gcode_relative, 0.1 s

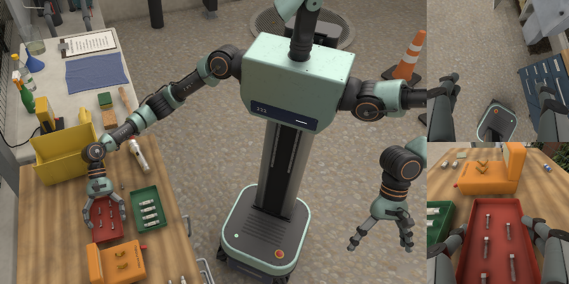R 604 -436 887, 60 51 -62, 68 -73 6, 91, tips 0 -57 146, 12 48 146, -12 54 147. L 434 369 1093, 41 15 -90, 49 -87 8, 126, tips 0 75 145, 12 -74 147, -12 -74 147. Camera 999 166 1948, -61 -30 -74, -43 90 -1

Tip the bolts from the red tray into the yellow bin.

T1 G91 G1 X-0.8 Y-6.0 Z11.7 A0.1 B0.7 C-3.1 S76.1
